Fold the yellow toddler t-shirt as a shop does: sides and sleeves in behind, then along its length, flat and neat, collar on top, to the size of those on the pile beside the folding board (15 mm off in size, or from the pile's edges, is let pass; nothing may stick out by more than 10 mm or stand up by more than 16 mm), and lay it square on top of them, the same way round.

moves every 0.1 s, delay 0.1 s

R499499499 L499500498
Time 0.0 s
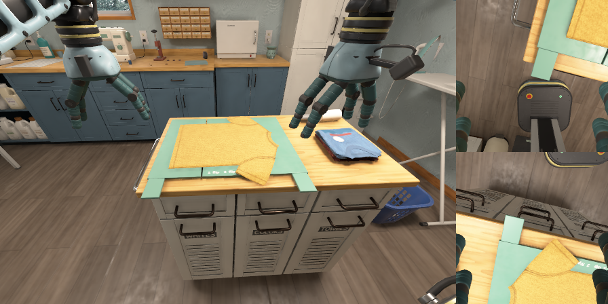C537 R553540329500600500405500468112t519434631i519566631m481566631r481434631e601505273 L440543340500600500595500532112t519566631i519434631m481434631r481566631e440518270

B504500495
B514499482
B528497466
R500502503 B538495453
B543495447
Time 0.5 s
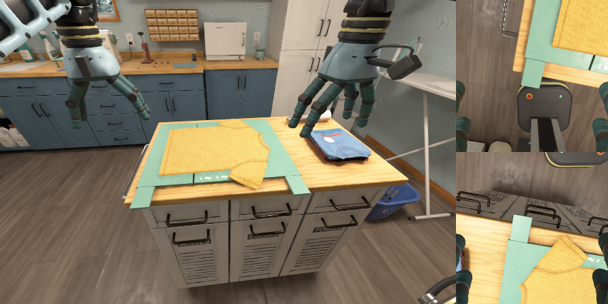C537 R553539330500600500405500468112t519434631i519566631m481566631r481434631e600505275 L440542341500600500595500532112t519566631i519434631m481434631r481566631e440519268

B543495447
L501498496 B538496453
B528497465
B514498482
hold
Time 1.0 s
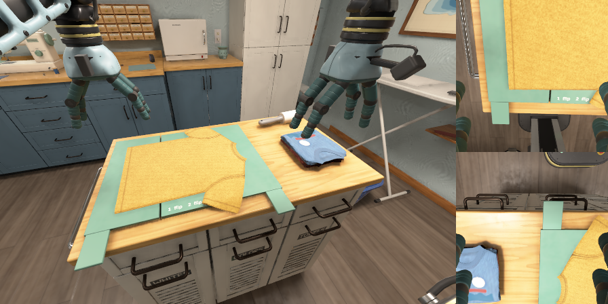C537 R553540329500600500405500468112t519434631i519566631m481566631r481434631e601505271 L441543340500600499595500532112t519566631i519434631m481434631r481566631e440518267

hold
hold
hold
hold
hold
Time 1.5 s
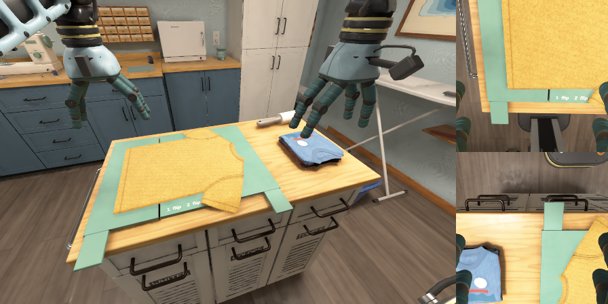C537 R553540329500600500405500468112t519434631i519566631m481566631r481434631e601505273 L440543340500600500595500532112t519566631i519434631m481434631r481566631e440518270

hold
hold
hold
hold
hold
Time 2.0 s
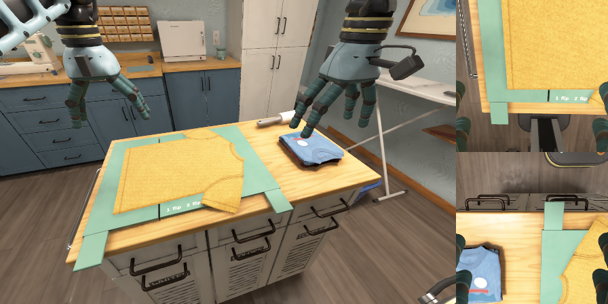C537 R553540329500600500405500468112t519434631i519566631m481566631r481434631e601505273 L440543340500600500595500532112t519566631i519434631m481434631r481566631e440518270

R502499499
R507499499502501501500
R515500500503503503500
R524502501504504504500e518512488
R532504501506505506500e524517485
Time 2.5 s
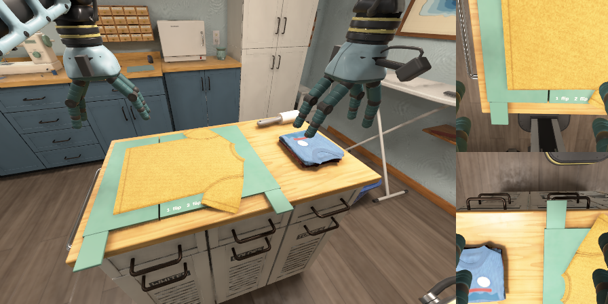C537 R556540330498600502405499470112t519434631i519566631m481566631r481434631e603506272 L441543340500600500595500532112t519566631i519434631m481434631r481566631e440518270

R538508501507504507500e529524482
R539514501507504509500e533532482
R537520502508502511500e534540484
R530527504508500512500
R519533506509496512500
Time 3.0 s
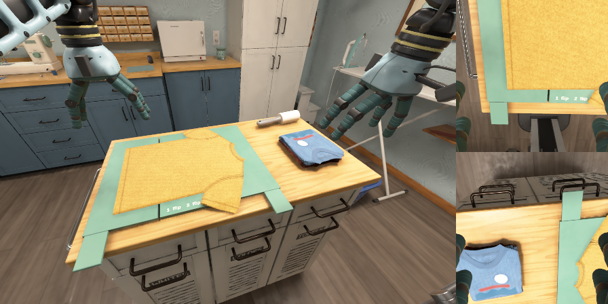C537 R570545332486598511404489474112t519434631i519566631m481566631r481434631e615517266 L440543340500600500595500532112t519566631i519434631m481434631r481566631e440518270

R503536509509491512500e526561505
R484537511511486512500e518563517
R463534513512481511500e510562528
R443528512512476511500e500557541
R425522510510472510500e487551554
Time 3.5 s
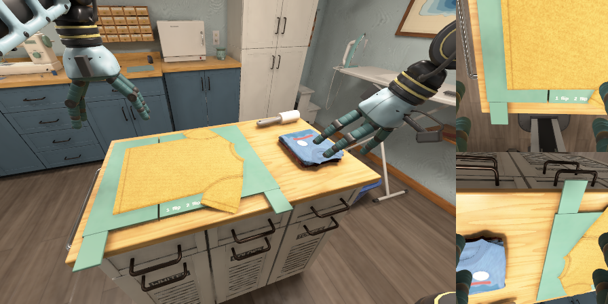C537 R567559336466592520413477457112t519434631i519566631m481566631r481434631e625541268 L440543340500600500595500532112t519566631i519434631m481434631r481566631e440518270

R412517505506469509500e476540564 Le501501501
R403513497501467506500e463525570 Le501501501
R400509489497466501500e453507572 Le502504502
R404508481496466495500e443490568
R413508476496469488500e440475559
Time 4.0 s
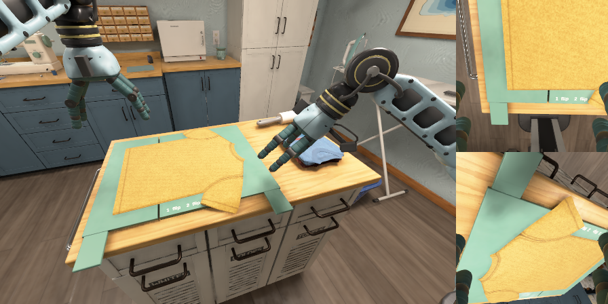C537 R532566336452587505441471424112t519434631i519566631m481566631r481434631e615556292 L440543340500600500595500532112t519566631i519434631m481434631r481566631e440518269

R425509473498473483500e440463547
R439509475501477479500e440456536
R454509479504482478500e445453524
R467509484506486478500e451454514
R477508489507490479500e457457506
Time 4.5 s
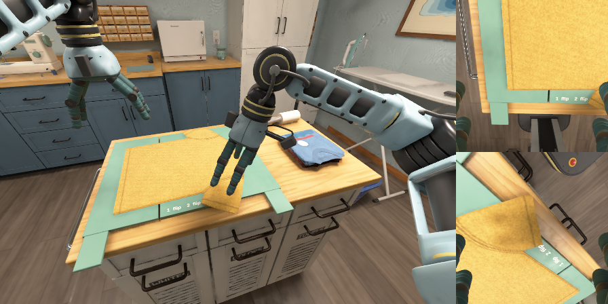C537 R506570326476597491465483408112t519434631i519566631m481566631r481434631e591543310 L441543340500600500595500532112t519566631i519434631m481434631r481566631e440518269

R486506494507493481500e464463501
R492504497507496485500e472470498
R496502499505498489500e480478497
R498500499504499493500
hold
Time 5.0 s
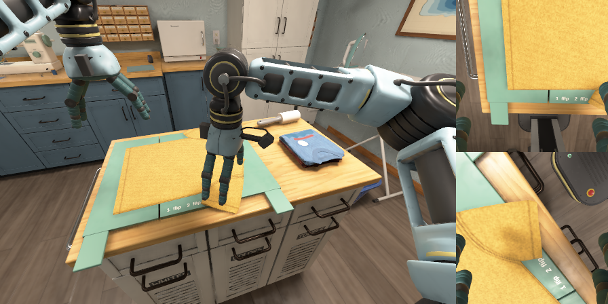C537 R502572324498600499470498405112t519434631i519566631m481566631r481434631e578529311 L441542340500600500595500532112t519566631i519434631m481434631r481566631e441518270

R500500499501500499500
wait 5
R500499498
hold
R499498498
hold
hold
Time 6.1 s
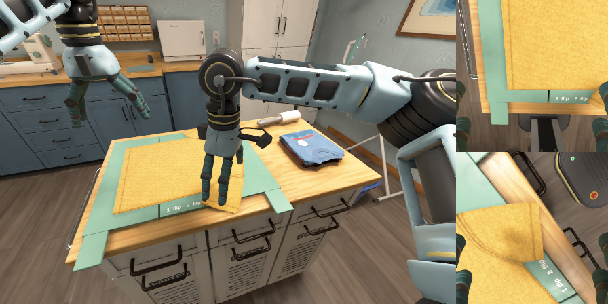C537 R502572324500600500470500405112t519434631i519566631m481566631r481434631e577527311 L441542340500600500595500532112t519566631i519434631m481434631r481566631e441518270

hold
R500501499t500504500i500496500m500496500r500504500 L499503496500496500500t500495500i500505500m500505500r500495500
Rt500512500i500488500m500488500r500512500 L499506494500492500500t500488500i500512500m500512500r500488500
R500502498t500512500 L499509493500489500500t500488500i500512500m500512500r500488500
R500502498t500511500i500489500m500489500r500511500 L500511492500487500500t500489500i500511500m500511500r500489500
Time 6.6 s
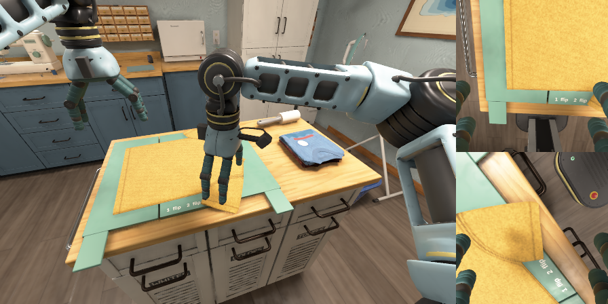C537 R502572324500600500470500404101t519442632i519559632m481559632r481441632e576527311 L440544339500600500593500536101t519558631i519441631m481441631r481559631e439517268

R500503499t500511500i500490500m500490500r500510500 L500513491500484500500t500489500i500511500m500511500r500489500
R500504499t500511500i500489500m500489500r500511500 L500514491500482500500t500489500i500511500m500511500r500489500e479494489
R500504499t500511500i500489500m500489500r500511500 L499515490500481500500t500489500i500511500m500511500r500489500e477496490
R500504499t500511500i500490500m500490500r500510500 L499516490501480500500t500489500i500511500m500511500r500489500e478497491
R500504499t500510500i500489500m500489500r500511500 L499517489501479500500t500490500i500511500m500511500r500489500e482496490
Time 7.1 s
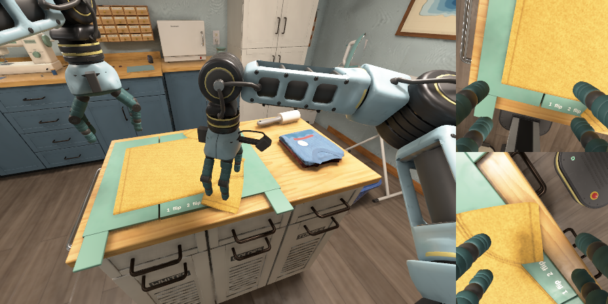C537 R502574324500600500470500404070t519458631i519544632m481544632r481456632e577527311 L440549337499600499583501556069t519542631i519456631m481456631r481544631e431513263

R500505499t500504500i500490500m500490500r500510500 L499518489501478500500t500496500i500505500m500505500r500495500
R500505499t500504500i500496500m500496500r500504500 L499518488500476499500t500496500i500505500m500505500r500495500
R500505499t500501499 L499519488500475499500t500497499i500504499m500504499r500496499e483501493
R500505499t500508499i500492499m500492499r500508499 L499520488500475500500t500489498i500516497m500516497r500484497e482503494
R500505499t500501499i500499499m500499499r500501499 L499521488500475500500t500496499i500507499m500507499r500493499e481505495
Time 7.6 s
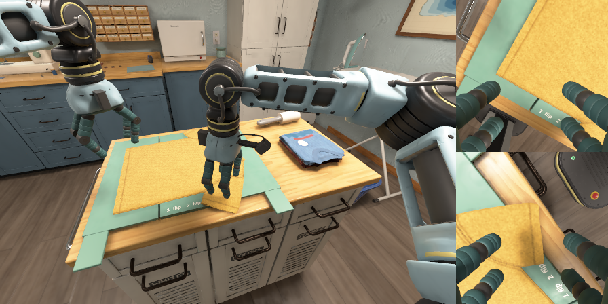C537 R502576324500600500470500404053t519466631i519535632m481535632r481465632e577528311 L440556333500600500561500580051t519533631i519466631m481466631r481534631e424511258

R500505499t500506499i500490498m500490498r500510498 L499520489500474500500t500502500i500499500m500499500r500501500e484504495
R500505499t500497500i500501500m500501500r500499500 L500520488500474500500i500494501m500494501r500506501e486503495
R500505499 L499520488500474500500t500504501e487504495
R500505499i500504501m500504501r500496501 L499520488500475500500e486505496
R500505499 L499520489500475500500
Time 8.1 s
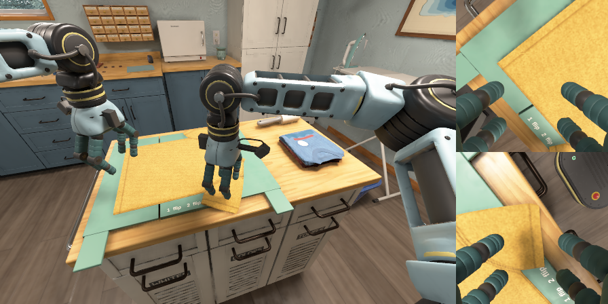C537 R502578324500600500470500404047t519468631i519531631m481531631r481469631e577529312 L440565328500600500529500596049t519533631i519468631m481468631r481532631e417512255

R500505499 L499519489500476500500
R501505499 L500518489500477500500e490505497
R501504499 L500517489500478500500e489507497
R501504499 L500517490500479500500
R500504499 L499516491500480500500
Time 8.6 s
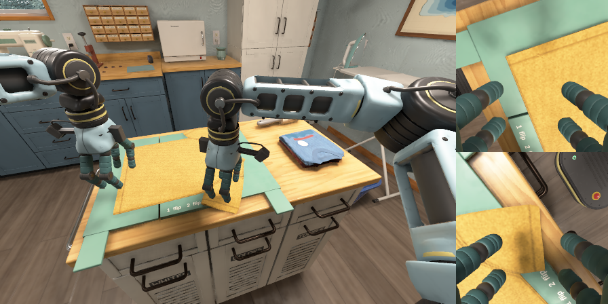C537 R502580324500600500470500404050t519467631i519533631m481533631r481467631e577530312 L440573325499600500497500600049t519533631i519467631m481467631r481533631e413513253

R500504499 L499514492500482500500
R500503499 L499513492500484500500e493505499
R500503499 L500511493500485500500e492507500
L500510493500487500500e492508500
L500507495500491500500
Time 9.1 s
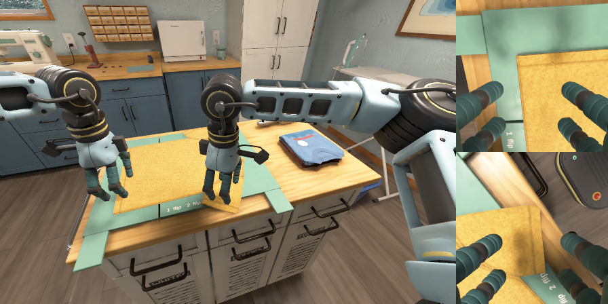C537 R502582324500600500470500404050t519467631i519533631m481533631r481467631e577530312 L439578322499600500473500596049t519533631i519467631m481467631r481533631e410515252

hold
R501500498
hold
hold
hold
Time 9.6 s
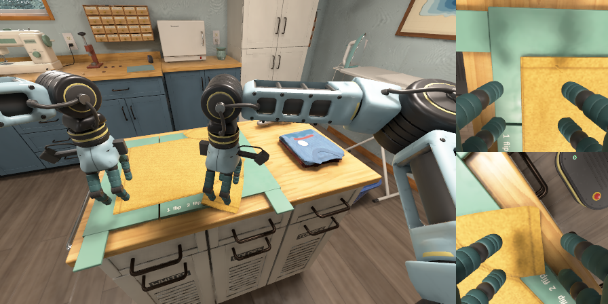C537 R502582324500600500470500404050t519467631i519533631m481533631r481467631e577530312 L439580321500600500468500595049t519533631i519467631m481467631r481533631e408516251

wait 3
L501499498
hold
hold
L500499499
hold
hold
L500502499t500497500i500504500m500504500r500496500
L500505499t500487497i500520496m500520496r500480496
L500508499501500500500t500496499i500506499m500506499r500494499
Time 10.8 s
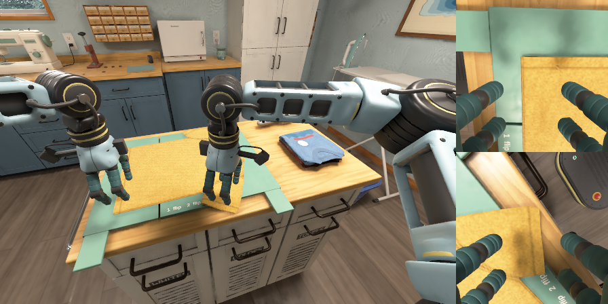C537 R502582324500600500470500404050t519467631i519533631m481533631r481467631e577530312 L440580321500600500468500595049t519533631i519468631m481468631r481532631e408516251

L500510499t500484496i500522493m500522493r500478493
L500513499t500503502i500493502m500493502r500506502
L501514498501500500500
L501515499502500500500t500508502
L500515499i500494501m500494501r500507501
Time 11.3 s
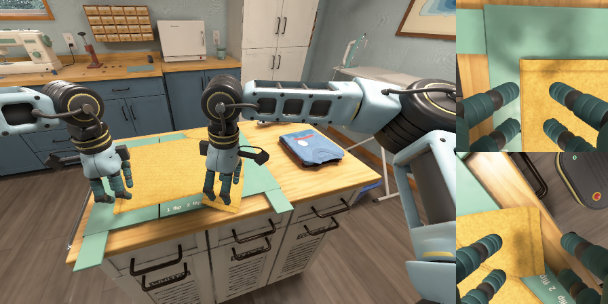C537 R502582324500600500470500404050t519467631i519533631m481533631r481467631e577530312 L440584321500600501468499595030t519525631i519478630m481478630r481521630e408517252

L500516499502500501500
L500515499
L500514499
L500513499502500500500
L500512499e495509503
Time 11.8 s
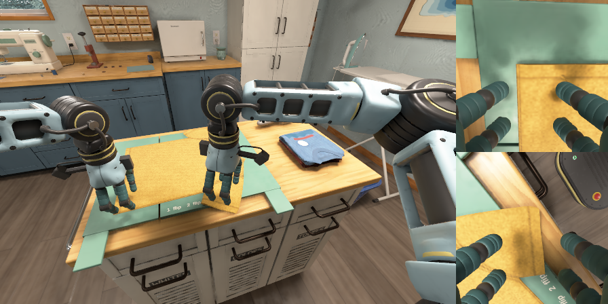C537 R502582324500600500470500404050t519467631i519533631m481533631r481467631e577530312 L439590321499600503468497595039t519528631i519472631m481472631r481528631e407519252

L500510499e494510503
Le495509503
hold
hold
hold
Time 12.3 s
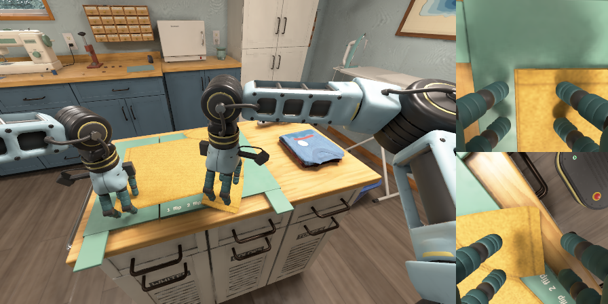C537 R502582324500600500470500404050t519467631i519533631m481533631r481467631e578530312 L439594321499600504468495594039t519528631i519472631m481472631r481528631e405521253

hold
L501500499
L501501499
L501502499
L500502499
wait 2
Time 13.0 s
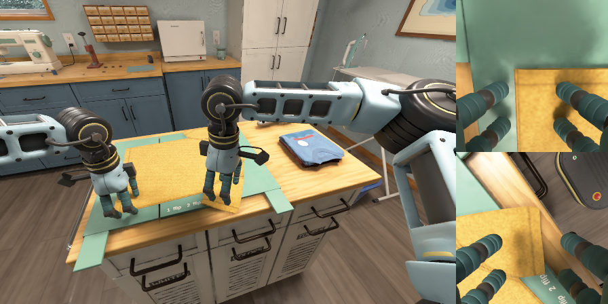C537 R502582324500600500470500404050t519467631i519533631m481533631r481467631e577531312 L440595321499600505468495594039t519528631i519472631m481472631r481528631e405522253

hold
L500500499
hold
L500501499
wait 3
L500501499
hold
hold
L500502499
hold
hold
L500502500499500500500i500499501m500499501
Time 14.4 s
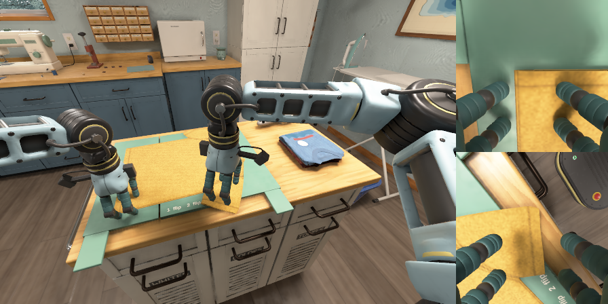C537 R502582324500600500470500404050t519467631i519533631m481533631r481467631e577531312 L439595321499600504467496594039t519528631i519473631m481473631r481528631e404522253

L500502500498500500500
Lt500493499i500511498m500511498r500489498
L500502501t500484496i500523493m500524493r500476493
L499502502t500474490i500537482m500538482r500463483
Lt500473488i500537479m500537479r500463479
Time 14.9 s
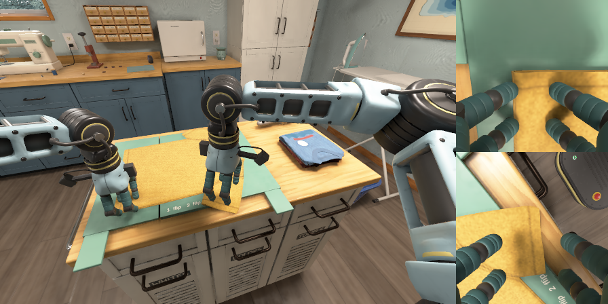C537 R502582324500600500470500404050t519467631i519533631m481533631r481467631e577531312 L439596321499600502467497595016t519518629i519485628m481486628r481515628e405523254

R500499499 L500500501t500484494i500521489m500521489r500479489
L500499501t500490497i500513495m500516493r500483493
L500500502t500494499i500507498m500510497r500489497
L499500502t500508504i500487506m500489505r500510505
L499500502t500509505i500484507m500487506r500513506
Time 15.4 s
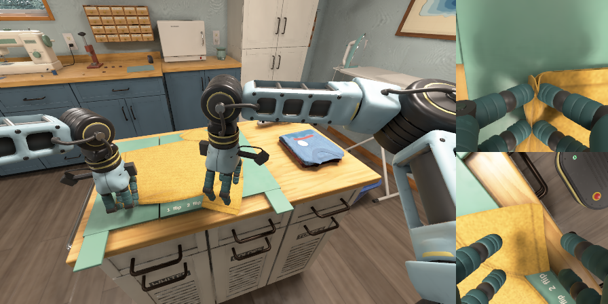C537 R502582324500600500470500404050t519467631i519533631m481533631r481467631e577530312 L439596322499600503468497595001t519511627i519494626m481492627r481508627e405523255

L499500502t500510505i500483507m500485506r500514506
Lt500508504i500492503m500488504r500512504
Lt500506502i500499500m500495501r500509502
hold
Lt500503500i500502499
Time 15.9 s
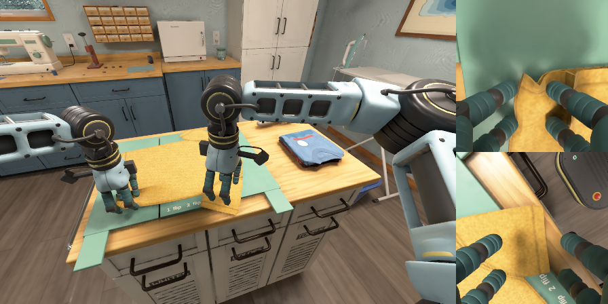C537 R502582324500600500470500404050t519467631i519533631m481533631r481467631e577531313 L439595323499600503467497595024t519520633i519480632m481479632r481521632e405523255

Lm500500499r500502500
Lt500501499m500501499r500501500
Lt500498499i500501499m500502499r500499499
L500502500499500499500t500491497i500510496m500512496r500488496
L499501500498500499500t500485495i500519492m500521492r500479492
Lt500482493i500524489m500525489r500474489
L500499499i500518492
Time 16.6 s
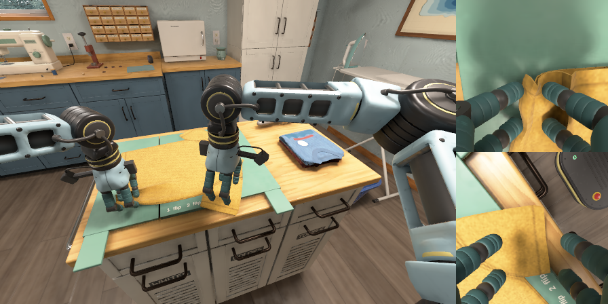C537 R502582324500600500470500404050t519467631i519533631m481533631r481467631e577531312 L439595324500600502467498595008t519513629i519489628m481488629r481514629e406523255

Lt500490496m500515493r500485493
hold
Li500514493
Li500515493
Lt500490496r500484493
Lm500516493
Lm500516492
Lt500489495i500516492m500517492r500484492
hold
hold
Lm500517491
Lt500488495r500483491
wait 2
R500502499502499499500t500505501i500495500m500495500r500505500
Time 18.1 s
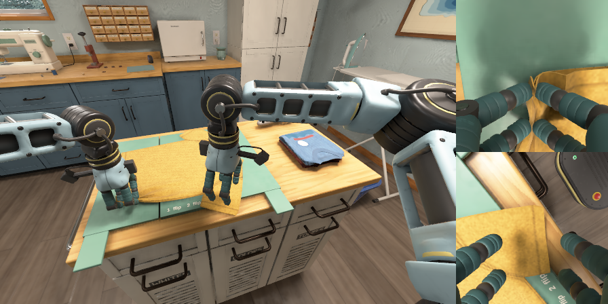C537 R502582324500600500470500404050t519467631i519533631m481533631r481467631e577530312 L439595323500600501468499595000t519509629i519493628m481492629r481508628e406523255

R499505498504499499500
R498508498505498499500i500495500m500495500r500505500
R498510498506498499500t500503499i500494499m500494499r500506499
R498512498508497498500t500511497i500484496m500484496r500516496
R497513497509497498500t500501500i500499500m500499500r500501500
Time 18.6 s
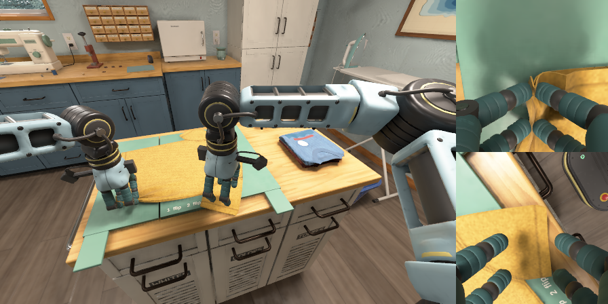C537 R501585324501600505472506404038t519473631i519526631m481526631r481474631e577530312 L439595323500600501468499595000t519509629i519493628m481492629r481508628e406523255

R497514496509497497500
R497514496509496497500
R497514497509496497500
R497514497509496498500
R497514497509497498500
